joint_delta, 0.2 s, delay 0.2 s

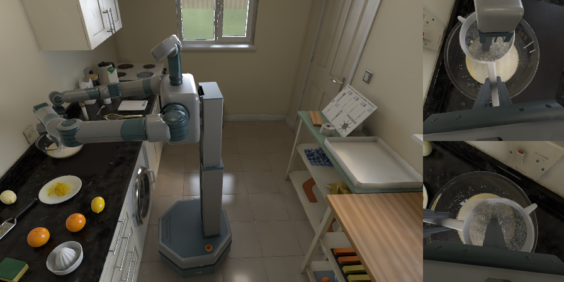R joints 72 30 -65 66 -104 83 13, 789 -222 77, 15 23 -96, 33 -93 -17, 0. L joints 88 0 -92 55 -86 73 -18, 743 -117 114, 8 -25 -97, -95 -31 0, 19. Torso joints 795. Base. Camera 71 1130 950, -14 -80 -58, -99 16 2

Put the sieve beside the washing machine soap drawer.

R503507503465506496460500 L501501500502500502496490 B500500500
